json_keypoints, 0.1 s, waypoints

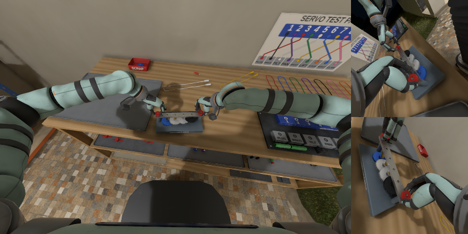R 476 -116 99, -2 -1 -100, 82 58 -2, 18, tips 11 24 104, 20 54 105, 4 55 105. L 468 92 99, 0 1 -100, -5 100 1, 18, tips 12 -24 104, 21 -53 105, 4 -54 105. Base. Head 1 48. Camera 140 1 550, 56 1 -83, 1 -100 0
{"right": {"points": [478.3, -115.7, 219.0, 461.0, -127.3, 99.3, 492.0, -105.4, 98.7], "thumb": [11.0, 24.1, 104.1], "index": [20.2, 54.4, 105.4], "middle": [4.4, 54.8, 104.6]}, "left": {"points": [467.8, 90.7, 219.1, 467.2, 110.5, 99.2, 468.9, 72.9, 98.9], "thumb": [12.4, -23.5, 104.0], "index": [20.7, -53.4, 105.4], "middle": [4.4, -54.2, 105.3]}, "base": [0.0, 0.0, 0.000], "head": [0.013, 0.837]}

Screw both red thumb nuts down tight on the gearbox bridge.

{"right": {"points": [478.3, -117.0, 219.0, 466.3, -116.2, 99.0, 489.3, -117.6, 98.9], "thumb": [14.0, 41.8, 98.3], "index": [19.1, 44.8, 102.5], "middle": [4.4, 47.2, 101.7]}, "left": {"points": [467.1, 91.6, 218.7, 473.9, 101.2, 98.8, 460.6, 82.6, 98.7], "thumb": [14.3, -40.2, 98.9], "index": [18.7, -43.0, 101.6], "middle": [4.6, -44.1, 101.3]}, "head": [0.017, 0.839]}
